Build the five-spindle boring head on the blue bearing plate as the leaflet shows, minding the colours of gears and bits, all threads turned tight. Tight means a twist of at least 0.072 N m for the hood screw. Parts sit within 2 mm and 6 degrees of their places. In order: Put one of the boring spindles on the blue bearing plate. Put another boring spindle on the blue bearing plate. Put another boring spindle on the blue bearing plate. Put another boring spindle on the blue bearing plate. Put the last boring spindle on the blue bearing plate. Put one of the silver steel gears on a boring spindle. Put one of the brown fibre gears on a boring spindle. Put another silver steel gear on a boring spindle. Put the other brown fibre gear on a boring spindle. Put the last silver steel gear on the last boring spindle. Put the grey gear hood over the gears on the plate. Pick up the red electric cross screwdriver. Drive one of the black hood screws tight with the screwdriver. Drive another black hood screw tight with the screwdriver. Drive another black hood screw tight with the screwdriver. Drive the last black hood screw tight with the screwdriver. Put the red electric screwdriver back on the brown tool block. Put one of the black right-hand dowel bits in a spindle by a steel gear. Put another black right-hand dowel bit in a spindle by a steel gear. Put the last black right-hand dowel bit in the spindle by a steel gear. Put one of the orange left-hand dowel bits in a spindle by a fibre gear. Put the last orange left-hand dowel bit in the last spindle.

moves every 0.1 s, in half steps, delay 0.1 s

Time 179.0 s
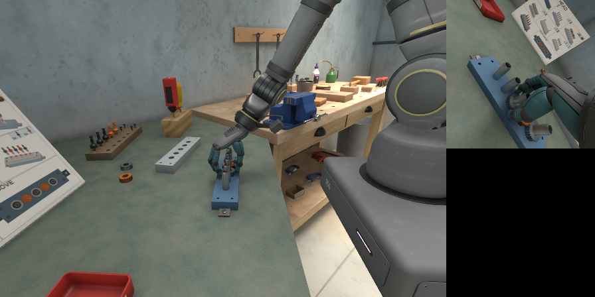C523 R498568374500600501401500483033t512516605i521562606m505561606e562457359

hold
Ri499501500
hold
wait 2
R498490501
R498474501
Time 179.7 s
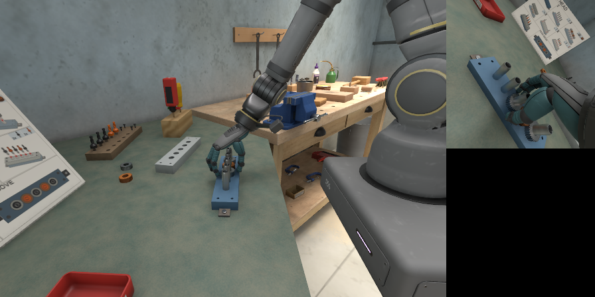C523 R498568374500600501401500483044t513511605i520567606m505568606e562457359

R498448501
R496424500
R471406503500504500500
R440406507500508500500
R399440513498514501500
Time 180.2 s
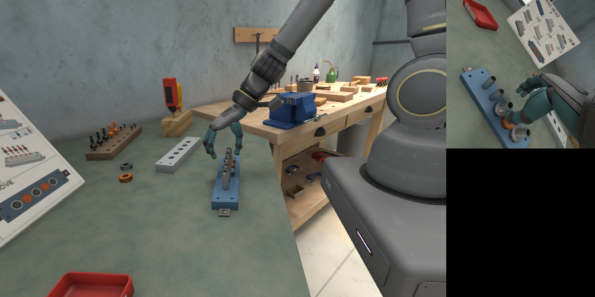C523 R496554375500600501401500484044t513511605i520567606m505568606e567453350

R371482516498518501500
R352516518498522501500
R347528517500522500500
R347530517501522502500
R347530517501522502500
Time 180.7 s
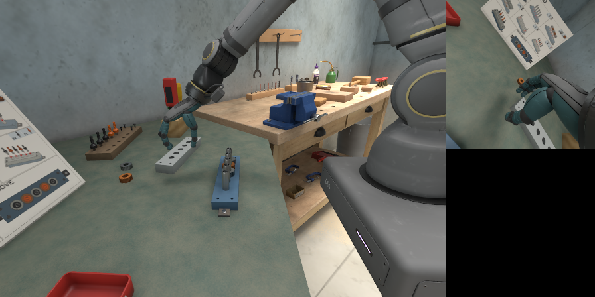C523 R467551378501600500400501498044t513511605i520567606m505568606e554458355

R349530517501522502500
R355530516501520502500
R374532515501518502500
R397534512501516502500
R432534508
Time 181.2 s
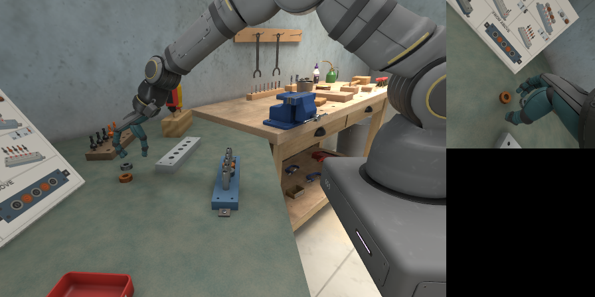C523 R436558382501600500401501513044t513511605i520567606m505568606e529476354

R460530503
R484520502
hold
hold
hold
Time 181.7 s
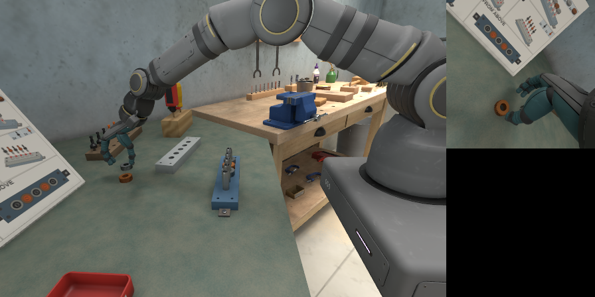C523 R428562382501600500401501516044t513511605i520567606m505568606e522487353

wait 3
R502510499t500503500i500498500m500498500
R504522498t500508499i500496499m500496499
R507540495t500503500i500499500m500498500
R507550495t500499500
R505548496
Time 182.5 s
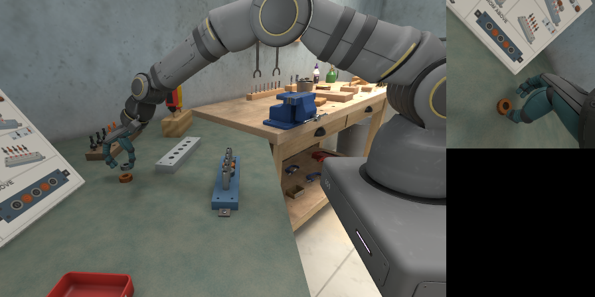C523 R429566382500600500401500516036t513516604i520564605m505565605e522487354

R503538501
R501522502
R501510502
hold
hold
